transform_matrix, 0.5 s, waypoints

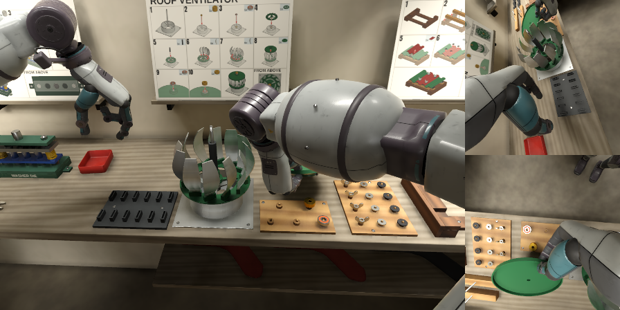R 811 -148 117, 84 -19 -51, -53 -2 -85, 0, tips 20 48 152, 25 68 154, 9 55 80. L 658 306 224, -14 33 -93, -61 72 34, 38, tips 21 -18 153, 21 -98 154, 9 -55 93. Base. Camera 196 -264 574, 75 36 -55, 41 -91 -3
right matrix: -0.148 -0.526 0.838 0.811 -0.982 -0.020 -0.186 -0.148 0.114 -0.850 -0.514 0.117; gripper: 0.000; thumb: 0.020 0.048 0.152; index: 0.025 0.068 0.154; middle: 0.009 0.055 0.080
left matrix: -0.784 -0.605 -0.138 0.658 -0.613 0.719 0.329 0.306 -0.100 0.342 -0.934 0.224; gripper: 0.038; thumb: 0.021 -0.018 0.153; index: 0.021 -0.098 0.154; middle: 0.009 -0.055 0.093
base: 0.000 0.000 0.000

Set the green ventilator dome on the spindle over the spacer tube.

right matrix: -0.252 -0.590 0.767 0.818 -0.967 0.123 -0.223 -0.151 0.038 -0.798 -0.602 0.159; thumb: 0.025 0.069 0.144; index: 0.028 0.048 0.145; middle: 0.009 0.056 0.079
left matrix: -0.768 -0.624 -0.147 0.660 -0.636 0.712 0.298 0.300 -0.081 0.322 -0.943 0.228
